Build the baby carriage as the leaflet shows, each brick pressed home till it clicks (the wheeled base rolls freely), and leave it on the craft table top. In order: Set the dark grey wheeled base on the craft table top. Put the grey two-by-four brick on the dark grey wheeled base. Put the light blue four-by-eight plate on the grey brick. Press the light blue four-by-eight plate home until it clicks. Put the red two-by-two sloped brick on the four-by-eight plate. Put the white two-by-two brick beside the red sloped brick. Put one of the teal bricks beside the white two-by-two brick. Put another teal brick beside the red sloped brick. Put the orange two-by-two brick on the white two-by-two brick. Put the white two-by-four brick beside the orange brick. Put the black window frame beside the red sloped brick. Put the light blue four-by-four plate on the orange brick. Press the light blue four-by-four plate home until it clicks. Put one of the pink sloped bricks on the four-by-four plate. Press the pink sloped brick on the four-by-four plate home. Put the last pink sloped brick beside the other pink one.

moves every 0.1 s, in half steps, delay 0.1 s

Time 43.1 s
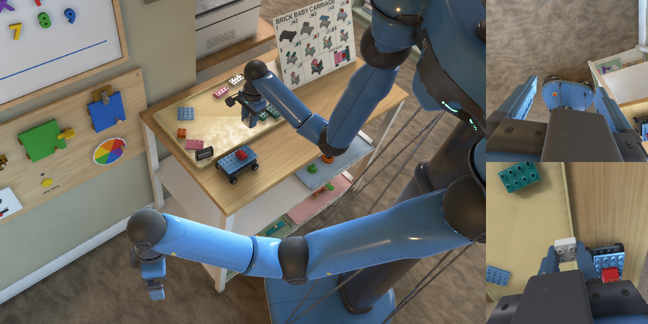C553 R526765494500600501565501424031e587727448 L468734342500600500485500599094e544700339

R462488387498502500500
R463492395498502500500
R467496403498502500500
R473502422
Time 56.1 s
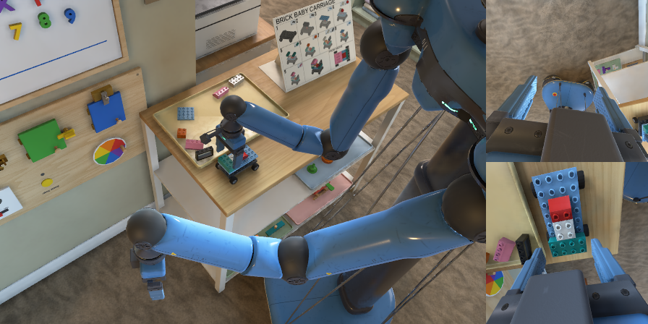C553 R510764457499600500564501423077e587727445 L468734342500600500485500599094e544700339

R543498597498492500500
R548514606500492498500
R548522610502492498500
R546524608502492500500
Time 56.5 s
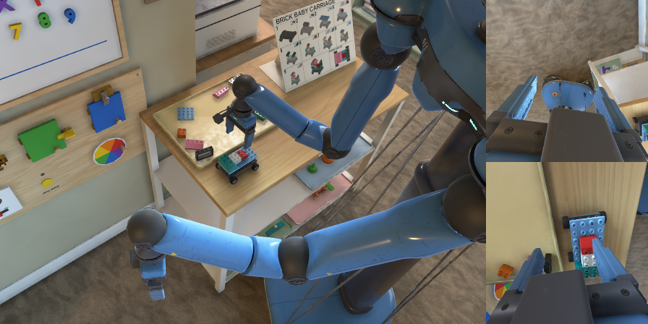C553 R519764479500600499568500426080e588727446 L468734342500600500485500599094e544700339

R546526606502490500500
R548526606502490500500
R548526608502492500500
R546526608502492500500
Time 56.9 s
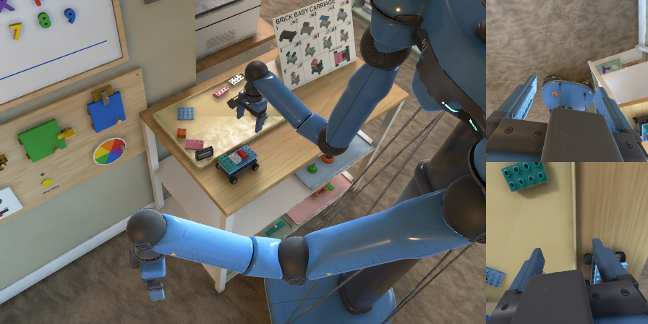C553 R529770502499600499573500431080e587727449 L468734342500600500485500599094e544700339

R543526601502492498500
R540526591502494498500
R530528572502494500500
R520526548
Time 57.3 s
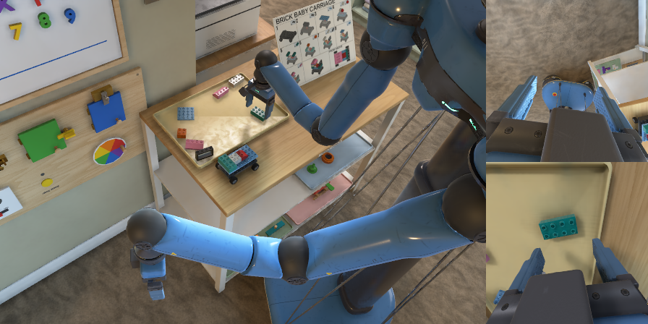C553 R538775523500600499576500435080e583726457 L468734342500600500485500599094e544700339

R512516525
hold
hold
hold
